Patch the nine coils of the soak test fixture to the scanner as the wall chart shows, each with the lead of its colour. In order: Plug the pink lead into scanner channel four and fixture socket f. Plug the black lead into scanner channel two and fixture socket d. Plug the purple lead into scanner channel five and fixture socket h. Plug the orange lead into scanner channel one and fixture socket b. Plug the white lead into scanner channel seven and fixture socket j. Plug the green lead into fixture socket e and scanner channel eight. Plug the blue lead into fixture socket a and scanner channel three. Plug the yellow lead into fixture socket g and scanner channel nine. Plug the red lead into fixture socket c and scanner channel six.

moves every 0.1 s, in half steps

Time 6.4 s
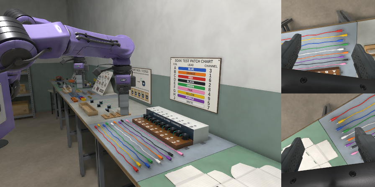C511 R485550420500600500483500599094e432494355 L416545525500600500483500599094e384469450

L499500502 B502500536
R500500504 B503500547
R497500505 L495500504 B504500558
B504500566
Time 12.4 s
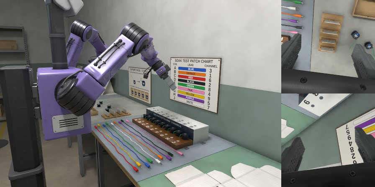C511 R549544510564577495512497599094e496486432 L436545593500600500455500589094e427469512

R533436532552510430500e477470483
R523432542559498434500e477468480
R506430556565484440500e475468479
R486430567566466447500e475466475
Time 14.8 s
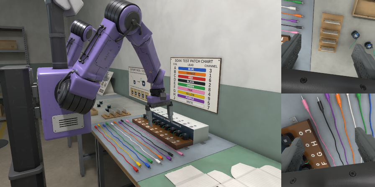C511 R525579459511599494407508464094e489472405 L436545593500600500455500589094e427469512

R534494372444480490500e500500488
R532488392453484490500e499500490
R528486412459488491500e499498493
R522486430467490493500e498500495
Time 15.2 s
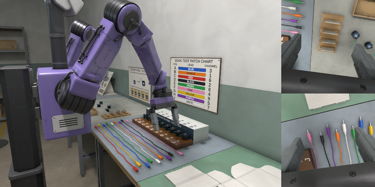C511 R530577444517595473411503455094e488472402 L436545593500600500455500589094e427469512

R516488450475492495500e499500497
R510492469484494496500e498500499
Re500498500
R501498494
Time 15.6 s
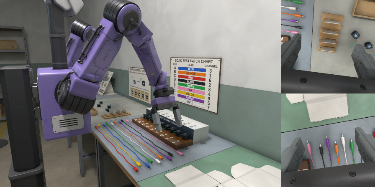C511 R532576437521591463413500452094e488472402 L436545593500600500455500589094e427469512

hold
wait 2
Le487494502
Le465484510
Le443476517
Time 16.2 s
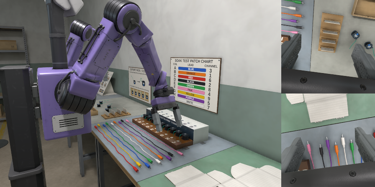C511 R532576437521591463413500451094e488472402 L436545593500600500455500589094e425468513

Le428472522
R501502503 L504504497501504503500
R504504505498500499500 L509512496502510505500
R509512509496500498500 L522526489504518514500
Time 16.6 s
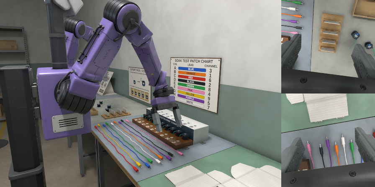C511 R532576437521590463413500452094e489472402 L436545593499600500456499590094e417465515

R514518512495500497500 L531540485506528519500
R516522516493500496500 L540550481509534525500e541516488
R517524519491500495500 L544558478510540528500e542518489
R518526521489498494500 L547560478509542530500
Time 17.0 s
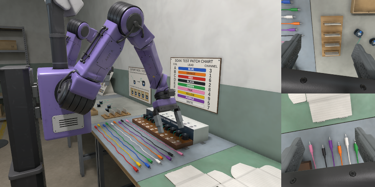C511 R534579440522589460412500452094e491474408 L442552590488599505471492595094e423467514

R515526522489498494500 L547562476509544530500e548524488
R518528521491498495500 L547562476508544532500e541522495
R518526521491498495500 L547562476509544533500e532518504
R518526521491500495500 L547562476510544531500e527516513
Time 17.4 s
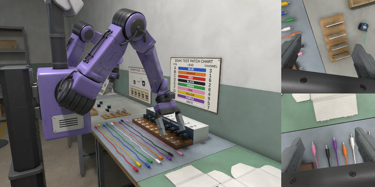C511 R537583443525586455413500451094e493477416 L449562587473595514496484599094e429470513

R516526520491500495460 L547562476510544531460e528516515
R516526520491500495460 L547562476509544530460e531520519
R516528520491498495460 L547562476509544530460e534524521
R518528521492498493477 L547560476509544530474e537528520
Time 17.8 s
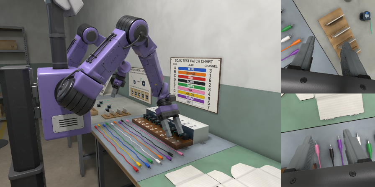C511 R539587446527583451413499451049e495481423 L456571583462589527523481596049e434473515

R518528521492498493500 L549560477509544530500e540530522
R518526521490498492500 L547562476509544530500e542536523
R518526521489498494500 L547562476509544530500e546540525
R518526521489498494500 L547562476510544531500e546544525
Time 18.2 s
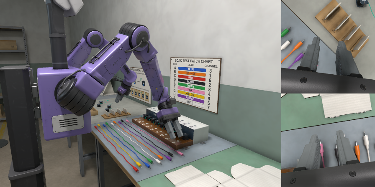C511 R542592449530579447413500450032e496485431 L464581579456580540547482586032e441478519

R518526521491500495500 L547562476510544531500e547548526
R518528521491500495500 L547562476510544531500e547554526
R518528521491500495500 L547562476509544530500e546558528
R516530520491498495500 L545562477509544530500e545562530
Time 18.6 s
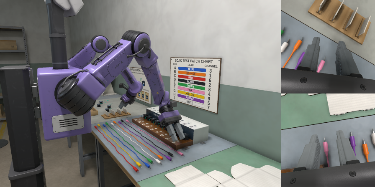C511 R545596452532576443413499450032e498491437 L471590576455570555569488572032e448486523

R514530519492498493500 L543562480509544530500e544564529
R512536516492498493500 L534562484508540527500e541564520
R509542509 L523560487508534523500e535560515
R504540505495500497500 L514550492506526517500e526550514
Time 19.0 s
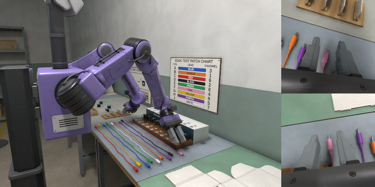C511 R547601455535572440414500449032e498497443 L477600573458561567584497555032e455496527

R501534503496500498500 L506538497e516536516
R499522502 L503524499502510505500e508522514
hold
R500504500 L500504500500502500500
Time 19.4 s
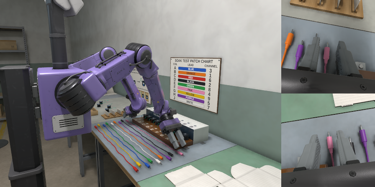C511 R547606456535571439414499449032e499501445 L478605573460557572588500548032e457501529

hold
hold
R501506498500500500484 L500506500496498498485
R499510497 L500512500491496495500
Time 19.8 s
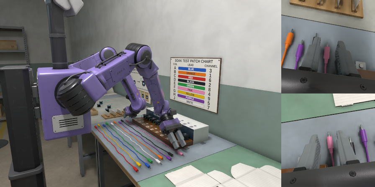C511 R547606455535571439414500449032e499501445 L478605572461558572588500548017e457501529

R499516497 L500518500488494493500
R498518499 L503520499486494492500
R500520500 L503522499
R500522500501500498500 L501522498
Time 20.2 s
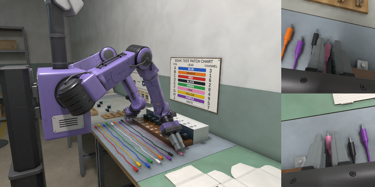C511 R547608455535571439414499449016e500503446 L478608572461563567586500551017e456501532

R500522500 L500524500
R498524499 L500522500
R500518500 L500520500
R500514500 L500514500
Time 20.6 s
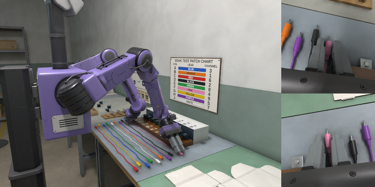C511 R547612455536571439414500449016e500505447 L478612572461564566586500551017e457504532

R500508500 L500508500
hold
hold
R500500500500500500483 L500500500500500500483
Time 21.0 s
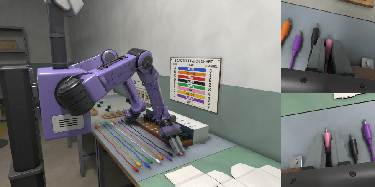C511 R547613455536571439414500449016e500506447 L478613572461564566586500551017e458505532

hold
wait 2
R500498500 L500498500
R499490502 L501490498
R497478505502500501500 L503478495499498497500
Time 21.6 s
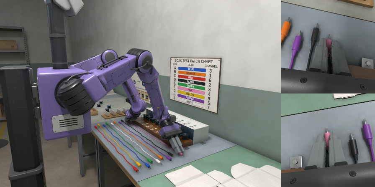C511 R547613455536571439414500449010e500506447 L478612572461564566586500551010e457504532

R493460512508502502500 L510458490495496493500
R488444521516506504500 L519442483489494487500e464446516
R485434535528510506500 L535434478480492478500
R483434548538512510500 L551432473472490471500
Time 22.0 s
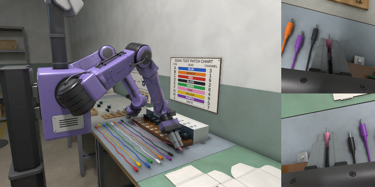C511 R546606458534575443413502451010e499500444 L480605570463569562585498553010e453498534

R482438558544514511500 L567436473468488467500
R483444564549514511500e510450432 L577440472466486463500
R482448566551516512500 L582442472466486463500
R481450567551516512500 L582444472467486461500
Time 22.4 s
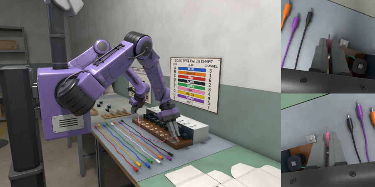C511 R543597467526589461409509459010e500491434 L491596566473585546580492560010e446491540

R481450567551516512500 L582446472466486463500
R480450566551516512500 L582446472467486461500
R482454566551516512500 L581446474464486462500
R481458567551516512500 L581446474465486460500
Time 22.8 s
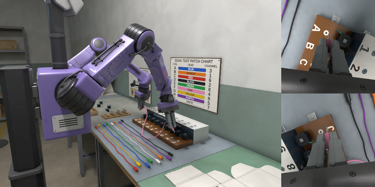C511 R541589477518597485405513470010e501486425 L504587561489595528573489567010e440488546

R481470567551516512500 L581448474464484462500
R480478569551516512500 L581448474467484461500
R478488570551516512500 L579450473466486463500
R478494570551516512500 L579452473467486461500
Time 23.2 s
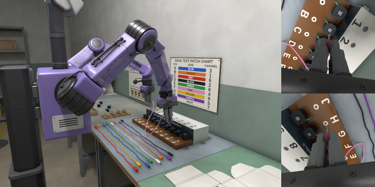C511 R538585488512599510403513482010e502486418 L516579557507599510565488575010e436489551

R478498570551516512500e524518465 L579452473467486461500e482520538
R478498570551516512500 L578456474465486460500
R479504568551516512500 L578466474464486462500
R477510567551516512500 L578478474464486462500
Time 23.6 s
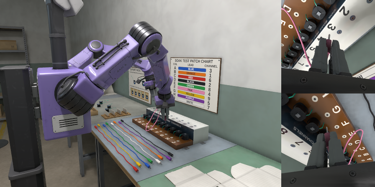C511 R534585499508593535401511494010e506488413 L528572553527596493557490582010e434492557

R479516564552516510500 L576498473466486463500
R479524559552516510500 L573514476467484461500
R484538546549514511500 L559534480467486461500
R489548533544512511500 L542548486469486465500
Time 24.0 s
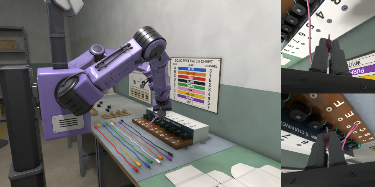C511 R531588508507581558400505505010e509493412 L540573549546586479549495587010e435499562

R493558517536510509500 L523560492474490472500
R497562505527508506500 L511564497482492479500
R498556499 L503556499
R499542497 L498542499
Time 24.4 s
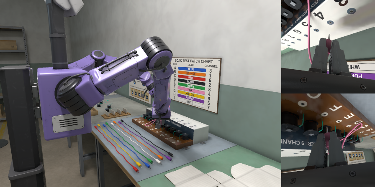C511 R530597511507571570400500510010e514501412 L543582548558577472544500590010e434507567

R499526497 L498526499
hold
hold
R500500500
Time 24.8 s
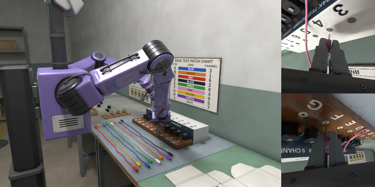C511 R530600510507570571401500510010e515503413 L543586548559576472544500590010e434509568

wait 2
R502504501 L500504500
R502508501 L501508498
R502512501 L501512498
R500514500 L501514498
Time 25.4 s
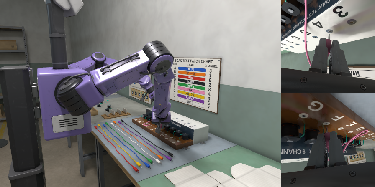C511 R531601510507570571401500510010e515503413 L543587548559576472544500590010e434509568

R500516500 L498516499
R498520499 L498520499
R500526500 L498526499
R500532500 L500534500
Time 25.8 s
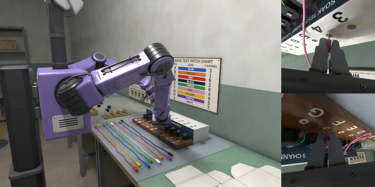C511 R531603510507570571401500510010e516505414 L543589548559576472543500590010e435511568

R500540500500500500500 L500540500499500502500
R500546500 L500544500
R501544498 L500542500
R501540498 L500534500
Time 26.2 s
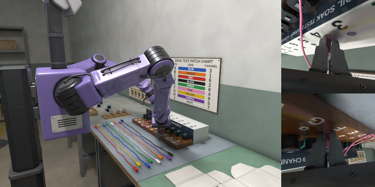C511 R531606511509567573401501511010e517508415 L542591548561574472543499590010e435513569

R500520500 L500522500
R500508500 L500510500
R500504500 L500506500
L501504498
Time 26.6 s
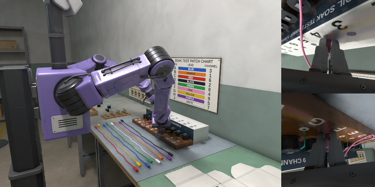C511 R531606511508568573401501511010e517507414 L542591548560574472543500590010e435513569

R500502500
hold
hold
R500498500 L501498498
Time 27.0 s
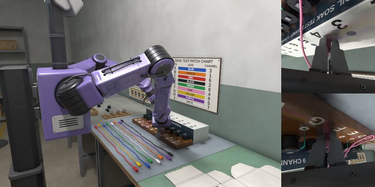C511 R531606511508570571401500510010e516507415 L543591548559576472543500590010e435512568

R500492500 L501492498
hold
hold
hold
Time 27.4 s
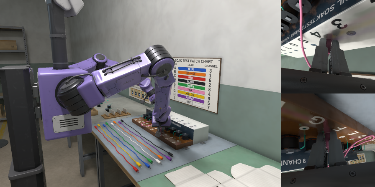C511 R531606511507571570401500510010e516506415 L543591548558577472544501590010e435512568

R500492500503500499514 L501492498499500497514
hold
hold
hold
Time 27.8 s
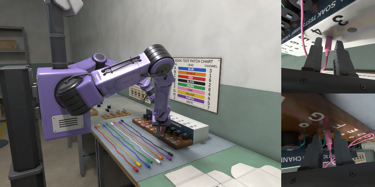C511 R531605511507570571401500510024e516506414 L543590548559576471544500590024e435511568

R501500498 L499500502
R500490496 L496488503
R499474490497500501500 L491472504502500501500
R497450480494500499500 L481448506504502505500
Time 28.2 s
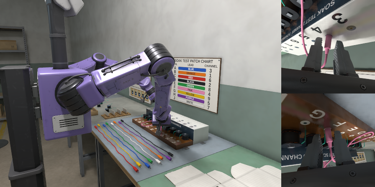C511 R531603510507570571401500510024e516505413 L542588548558576472544500590024e435511568

R497434473486498497500 L471434511510504510500
R500432463476494494500 L456434517517508519500
R501440457465490492500 L443444521523510524500
R502454451456488492500 L433460522528512532500
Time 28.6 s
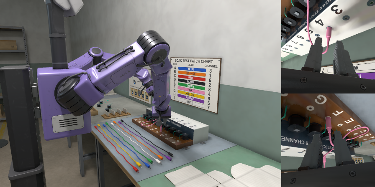C511 R531593504507578562400504507024e511495410 L536578551551583476547496588024e431502566

R504464447452488492500 L425472525532512533500
R505474446450488491500 L422488526533512536500e488450473
R506480444448488490500 L421500527533512536500
R507488442449488488500e471470523 L424516527534514537500
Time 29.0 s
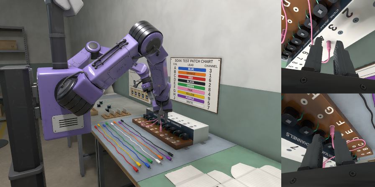C511 R531589496508591541400509499024e506488411 L524576555533594489554491584024e428493562

R507496442449486488500e473476528 L426528528534514537500
R508502440449486488500e475482532 L426536526534514537500
R508506440448486490508 L426540526533512536508
R508506440448488490500 L426542523533512536500
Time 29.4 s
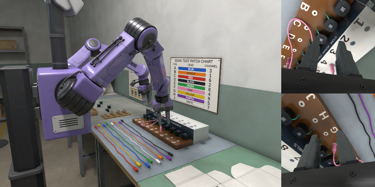C511 R532589487512598516402513488032e502484415 L513582559515599504562487578032e430489557

R506506439448488490500 L426542526533514536500
R506508439449488488500 L426540526533514536500
R506510439451488489500 L427540524534514537500
R507512442451488489500 L426536523534514537500
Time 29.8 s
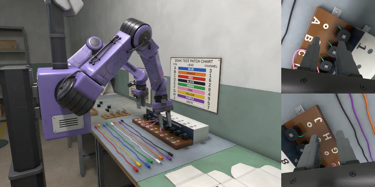C511 R533590478517598490404514478032e498483423 L501588563497598521570487570032e433487551

R507514442451488489500 L425534525534512534500
R507518442449488488500 L424530527534512534500
R506520444449486488500 L421526527534512534500
R506522444448486490500 L421524527533514536500
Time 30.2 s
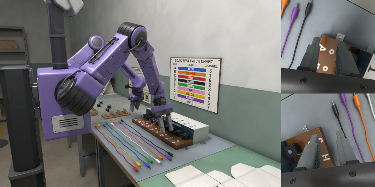C511 R534593469524591466406513468032e494484432 L490593567482590539577488563032e438485544

R506524444450488491500 L421522527533514536500
R506522444451488489500e488534559 L422522526533514536500e535510457
R506524444451488489500e496538553 L422524526533512536500e539516458
R506524448451488489500e504546546 L426526523534512534500e545526456
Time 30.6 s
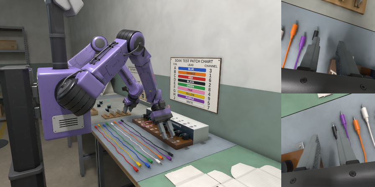C511 R535597460531578446409508459032e492489441 L477596571469577556583493555032e443486537

R505528453451488489500e513556543 L433530522534512534500
R504534463456488489500e519564540 L449536518530512532500
R502540476462488490500e523568533 L466540511526510528500
R501538487473492494500e523560524 L481538506517508519500
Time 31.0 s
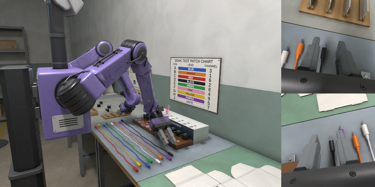C511 R536602454538562431412502452032e495498447 L470602574461561569587499550032e451492530

R500532496483496498500e520548513 L492530502512506511500
R499520497492498498500e513528505 L496518500
hold
L498504499500500500500
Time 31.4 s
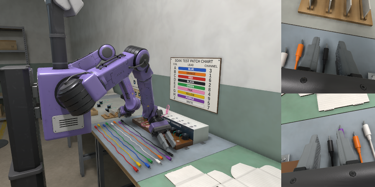C511 R536605454540558429413500451032e497504449 L469605574461557572588500548032e455497528

hold
hold
hold
R500514500500500500487e514514496 L504514497500500500487
